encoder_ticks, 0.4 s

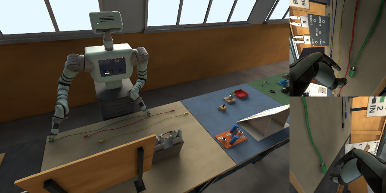R joints -32 31 7 122 5 -61 19, 252 -507 46, 0 -67 -74, 100 1 -1, 10, tips 13 23 104, 13 55 105, 5 36 63. L joints -20 14 -41 127 -20 -106 53, 248 218 46, 0 63 -77, -100 -1 0, 13, tips 13 -21 104, 13 -57 105, 5 -36 62. Torso joints 343. Base. Camera 957 -119 863, -71 30 -64, 37 93 3
1681,2402,2130,3430,2109,1357,2265,10,13,23,104,13,55,105,5,36,63,1825,2203,1576,3493,1823,842,2650,13,13,-21,104,13,-57,105,5,-36,62,343,0,0,2048

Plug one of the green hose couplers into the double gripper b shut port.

1687,2391,2119,3408,2079,1377,2266,14,13,20,104,13,57,105,5,36,63,1826,2203,1578,3470,1815,856,2664,15,12,-20,104,13,-59,105,5,-36,62,343,0,0,2048
